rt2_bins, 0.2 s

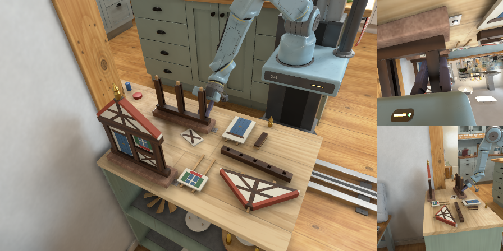R 557 -191 73, 74 0 -68, 0 100 -1, 21. Base. Camera 1226 211 716, -60 -44 -67, -52 85 -9

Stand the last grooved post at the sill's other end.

0 128 128 128 128 127 128 138 128 128 128
